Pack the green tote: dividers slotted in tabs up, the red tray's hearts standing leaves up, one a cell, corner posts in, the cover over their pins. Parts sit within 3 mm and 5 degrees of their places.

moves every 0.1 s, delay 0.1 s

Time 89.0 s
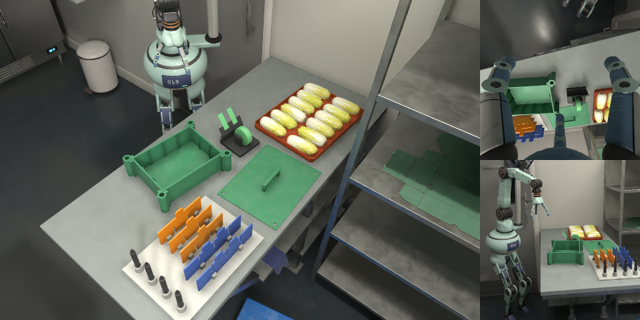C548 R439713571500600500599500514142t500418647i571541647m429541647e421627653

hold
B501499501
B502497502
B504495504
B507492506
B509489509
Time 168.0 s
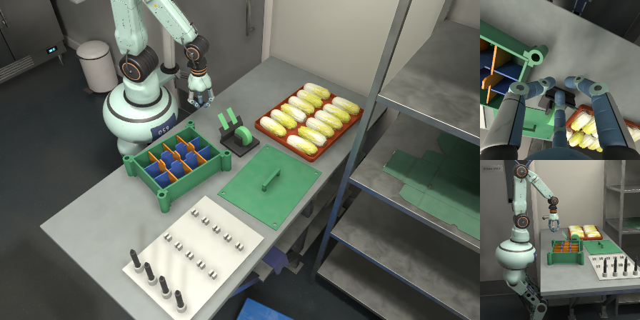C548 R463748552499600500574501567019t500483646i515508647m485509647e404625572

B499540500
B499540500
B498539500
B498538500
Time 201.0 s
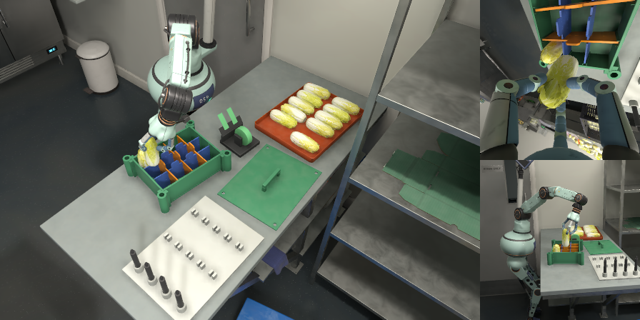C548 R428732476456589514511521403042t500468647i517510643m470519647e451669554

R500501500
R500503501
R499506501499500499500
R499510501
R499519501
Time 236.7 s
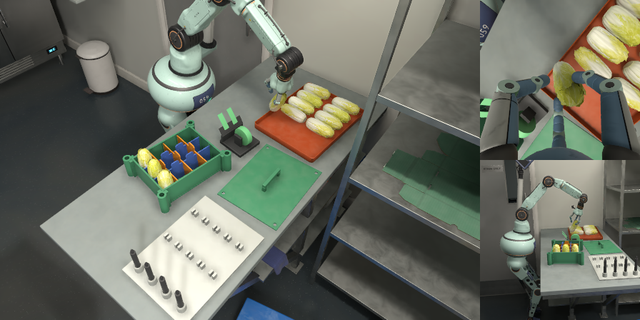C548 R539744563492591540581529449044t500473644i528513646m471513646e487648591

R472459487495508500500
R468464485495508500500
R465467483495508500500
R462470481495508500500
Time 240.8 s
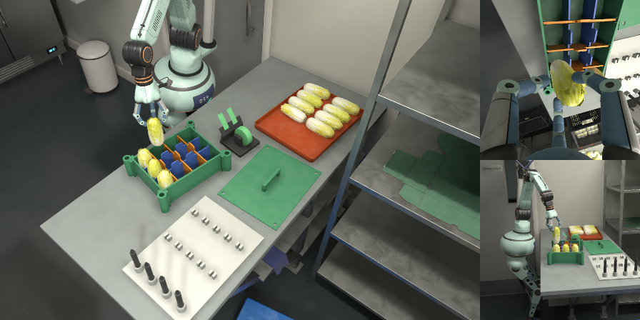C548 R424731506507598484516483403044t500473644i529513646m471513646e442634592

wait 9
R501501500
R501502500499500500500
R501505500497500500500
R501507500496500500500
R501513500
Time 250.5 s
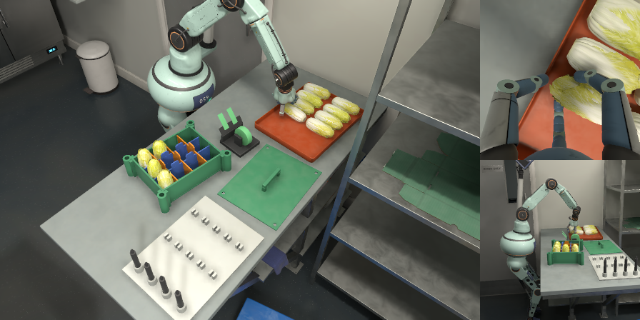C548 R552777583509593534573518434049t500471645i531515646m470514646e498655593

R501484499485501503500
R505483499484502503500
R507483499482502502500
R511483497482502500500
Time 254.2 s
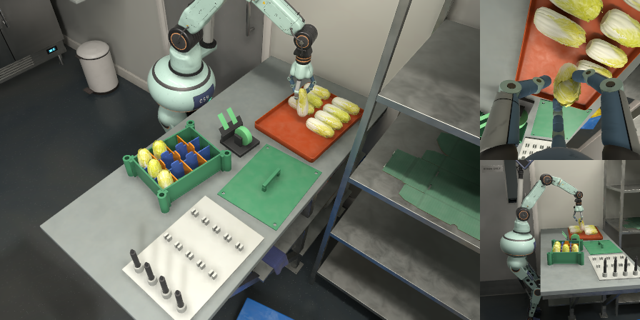C548 R564748569502600498567497425043t500476645i530513646m471512646e493645604

R468464480502508501500
R464469478502508502500
R461473476502508502500
R459475475502508501500
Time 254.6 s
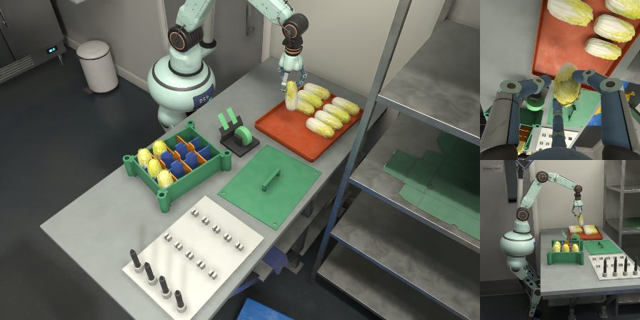C548 R548731560500600501556501417043t500476645i530513646m471511646e482639605

R458478475502509501500
R458481475502508501500
R457483474501508502500
R456485473501508502500
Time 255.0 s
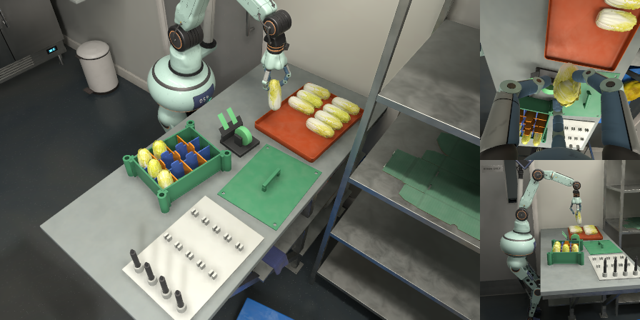C548 R530722549500600505546504411043t500476645i530513646m471512646e472635605

R456486473502509501500
R455487473502509501500
R455488472501508502500
R456489473501508502500
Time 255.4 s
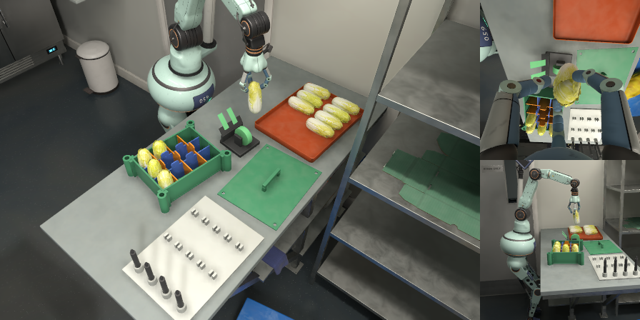C548 R511716537500600507533507406043t500476645i530513646m471511646e466633604

R456491473502508502500
R456492473502508501500
R456494473501508501500
R455495472501508502500
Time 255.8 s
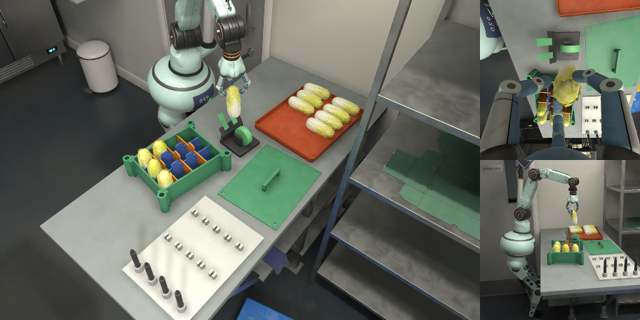C548 R492712525500599510522510403043t500476645i530513646m471512646e461633599

R454495472502508502500
R455497473502508501500
R454499472501508501500
R454500472501508502500
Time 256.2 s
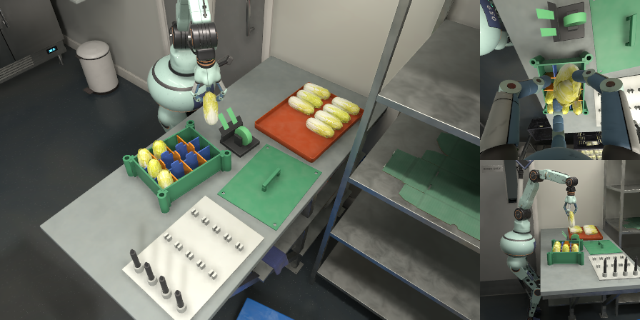C548 R472710514500599513510513401043t500476645i530513646m471512646e457636591

R454502472502508502500
R456505473502508501500
R455509473501508501500
R457514474501508502500
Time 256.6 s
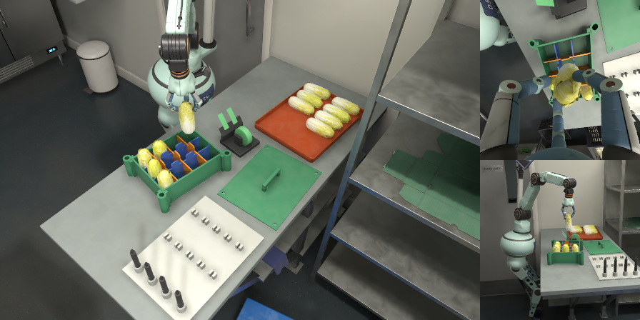C548 R452712502501599516497516401043t500476645i530513646m471512646e451642580

R464522478501507502500
R473528483501507501500
R484529490
R492527495500502501500
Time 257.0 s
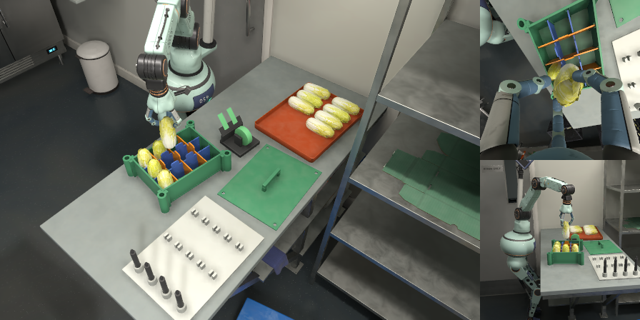C548 R439721493501598518487518403043t500476645i530513646m471512646e445651568

R498519499
R500511500
hold
hold
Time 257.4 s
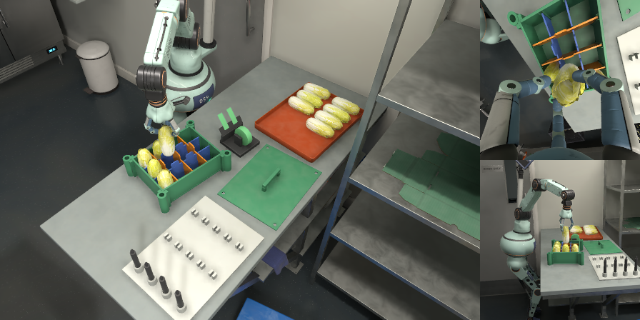C548 R437730492500598519485518403043t500476645i530513646m471512646e444653566

hold
hold
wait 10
R500501500
R500503499501500499500
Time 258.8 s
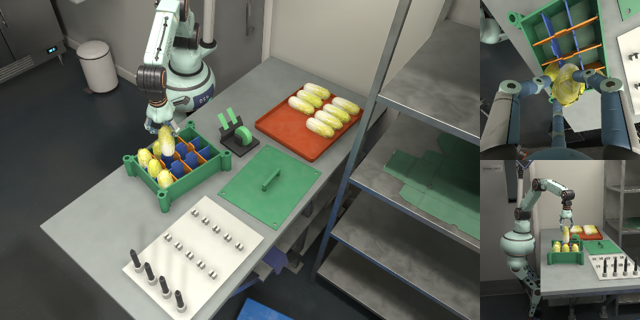C548 R437729492500598518485518403043t500476645i530513646m471512646e444653566

R500505498502500499500
R499508497502500499500
R500514497502500499500
R500520499
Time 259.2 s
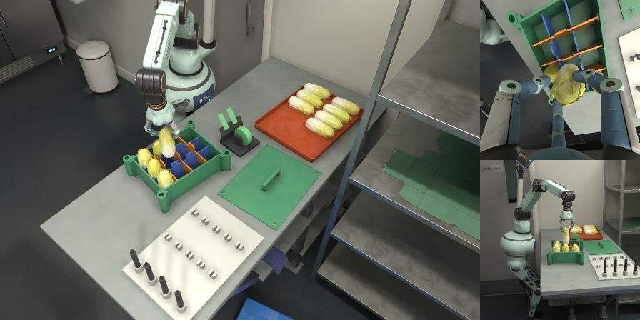C548 R437731492501598520486520403043t500476645i530513646m471512646e443655564

R500525499
R500528500
R500530500
R500530500
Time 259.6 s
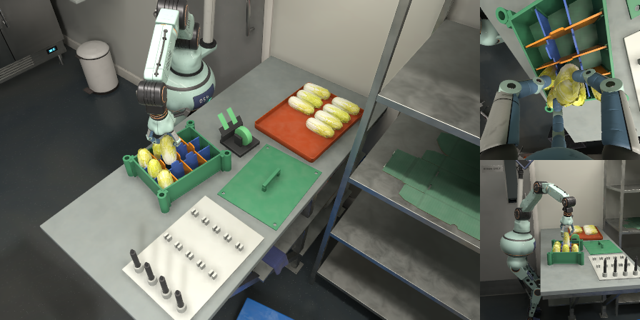C548 R437742491502598522486522404043t500476645i530513646m471512646e443658561

R500529500
R500527500
R500520500
R500514500
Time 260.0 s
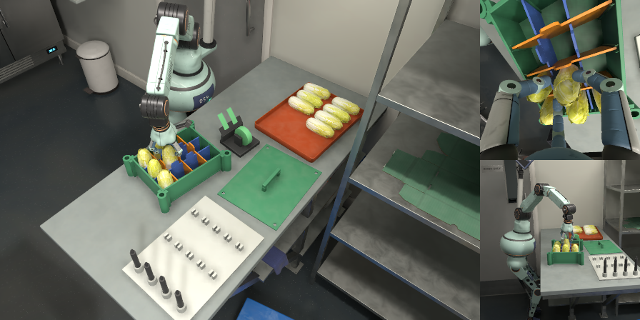C548 R437755491502598522486522404043t500476645i530513646m471512646e443662558

R500509500
R500505500
hold
hold
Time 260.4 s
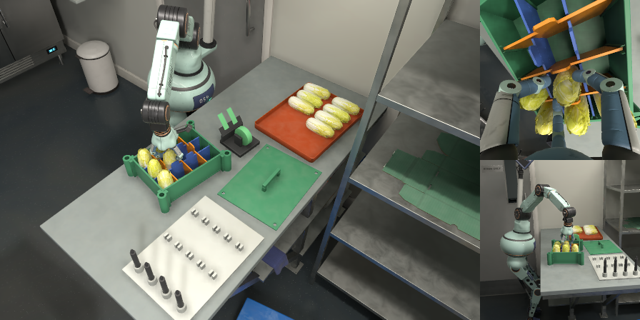C548 R437759491502598522486522403043t500476645i531512646m471511645e443663557

R500502501i489497497m511498497
R500502502t500498500i491499498m508499498
R501501503t500492501i498502500m501503500
R501501504t500487502i503506501m495507501
Rt500488502i504506501m494507501
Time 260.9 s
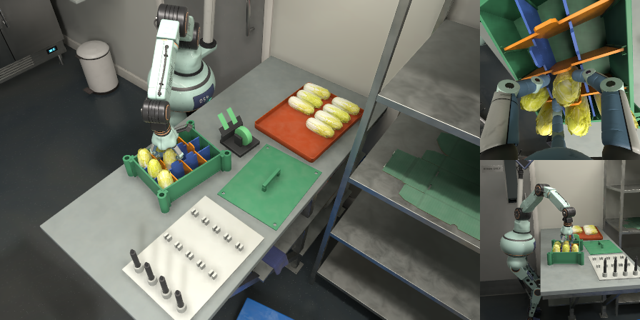C548 R437759492502598521486521403045t500473645i531512646m470510645e443663557

R500502502i504507501m495507501
Ri502505501m498505501
R500499501i500503500
Rm501501500
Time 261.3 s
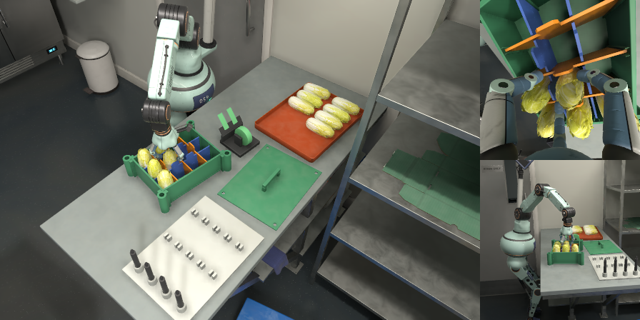C548 R437759493502598522486522403063t500461647i534519647m465519647e443662558

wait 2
Ri500499500
R500495500
R501488500
R503477501
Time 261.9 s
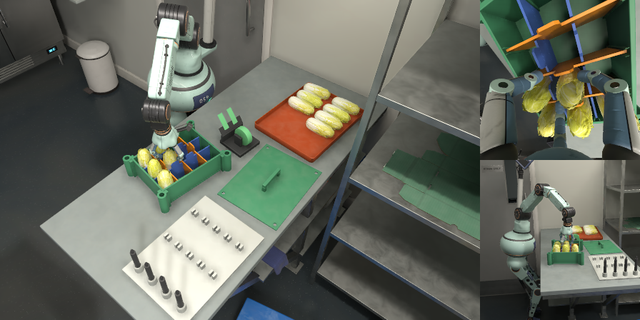C548 R437759493502598522486522403063t500461647i534519647m466520647e443662558

R507469504501498499500t500497500i502502500m498501500
R517466508503496498500
R528470513504494498500t500498500m499501500
R537477517505493498500
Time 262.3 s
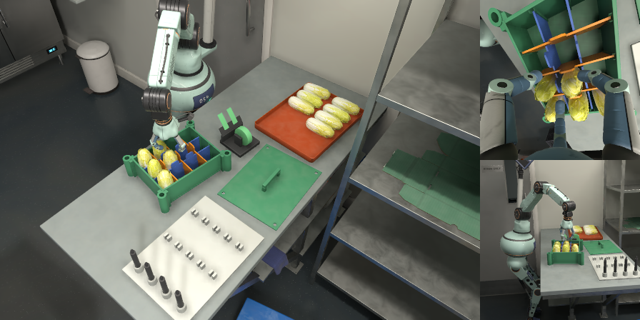C548 R439748494503597523488523403064t500460647i535520647m465520646e445657562

R542484520505493497500
R545489522505492496500
R544492522505492497500
R545494523505493497500
